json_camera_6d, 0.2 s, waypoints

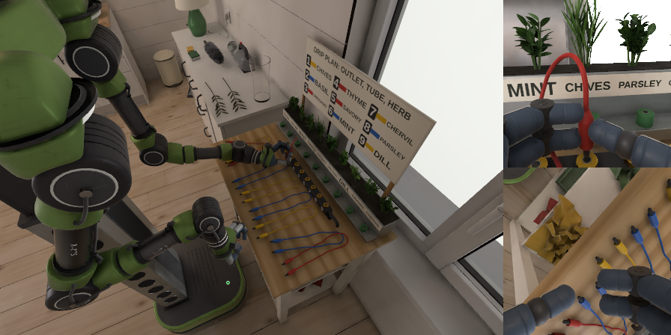R -33 247 796, 41 25 88, 17 -96 20, 18, tips 0 -18 129, 12 17 131, -12 17 131. L 179 -72 1048, 96 -25 14, 29 79 -55, 3, tips 0 10 126, 12 -11 130, -12 -11 130. Base. Camera 1608, -9 -64 -77
{"right": {"position": [-0.033, 0.247, 0.796], "rotation": [-0.897, -0.068, 0.437, 0.171, -0.965, 0.200], "gripper": 0.018, "thumb": [0.000, -0.018, 0.129], "index": [0.012, 0.017, 0.131], "middle": [-0.012, 0.017, 0.131]}, "left": {"position": [0.179, -0.072, 1.048], "rotation": [-0.031, -0.561, -0.827, 0.287, 0.788, -0.545], "gripper": 0.003, "thumb": [0.000, 0.010, 0.126], "index": [0.012, -0.011, 0.130], "middle": [-0.012, -0.011, 0.130]}, "base": [0.000, 0.000, 0.000]}

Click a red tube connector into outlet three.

{"right": {"position": [-0.033, 0.247, 0.796], "rotation": [-0.897, -0.068, 0.437, 0.171, -0.965, 0.200], "gripper": 0.017, "thumb": [0.000, -0.018, 0.130], "index": [0.012, 0.017, 0.131], "middle": [-0.012, 0.017, 0.131]}, "left": {"position": [0.182, -0.067, 1.053], "rotation": [-0.032, -0.560, -0.828, 0.287, 0.788, -0.544], "gripper": 0.000, "thumb": [0.000, -0.003, 0.117], "index": [0.012, 0.001, 0.123], "middle": [-0.012, 0.002, 0.122]}, "base": [0.000, 0.000, 0.000]}
